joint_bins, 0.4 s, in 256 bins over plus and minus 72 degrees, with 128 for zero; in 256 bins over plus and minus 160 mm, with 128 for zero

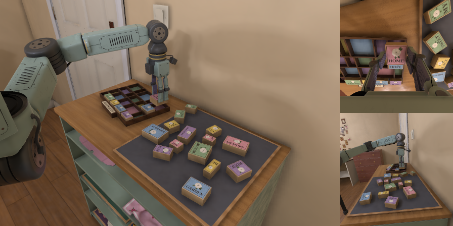R joints -46 102 84 88 78 96 -18, 780 9 77, 0 0 -100, -42 -91 0, 51. Torso joints 578. Base. Camera 107 -429 494, 73 42 -53, 50 -87 0

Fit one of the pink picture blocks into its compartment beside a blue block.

128 128 128 128 128 128 129 88 128 128 128 128
